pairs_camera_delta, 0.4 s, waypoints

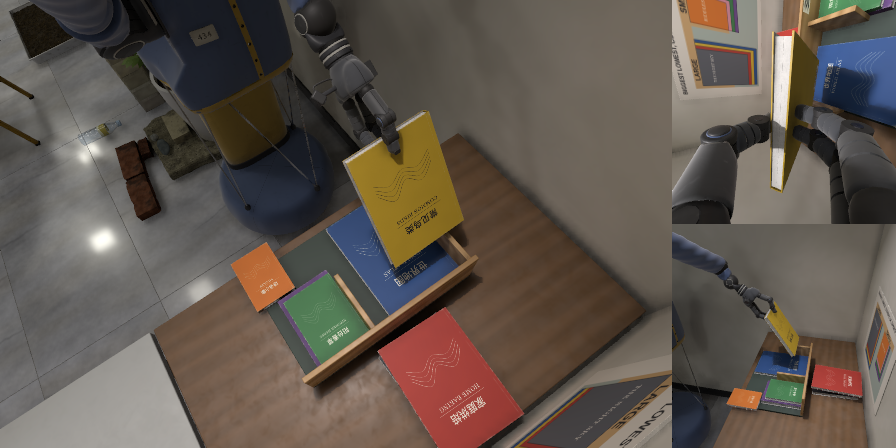R 101 -152 796, 52 83 18, -23 -6 97, 16, tips 0 -17 176, 15 22 176, -15 22 176. Base. Camera 992, -10 -43 -90

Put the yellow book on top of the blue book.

position x=-41 y=+43 z=-16 rotation rx=-0.9 ry=+0.5 rz=+0.4 grip=-15 thumb thumb_x=+0 thumb_y=+21 thumb_z=-11 index index_x=+0 index_y=-14 index_z=-4 middle middle_x=+0 middle_y=-14 middle_z=-4 | base forward=+0 left=+0 turn_left=+0.0
